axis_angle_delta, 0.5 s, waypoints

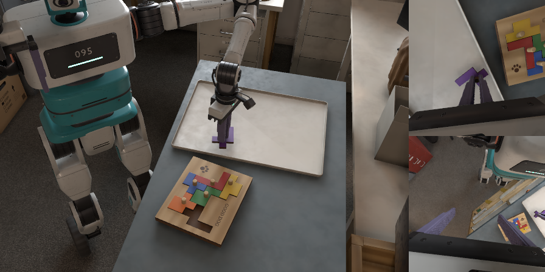R 312 -203 405, 0 0 -100, 0 100 0, 128. L 370 337 52, 0 0 -100, 48 -88 0, 13. Base. Camera 1134 -173 1023, -59 34 -73, 48 87 2

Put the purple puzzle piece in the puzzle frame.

right position: 0.0 0.0 0.1
left position: 6.1 -6.2 2.9; rotation: 0.01 0.01 -1.00 32.8; gripper: 0.0
base: 0.0 0.0 0.0
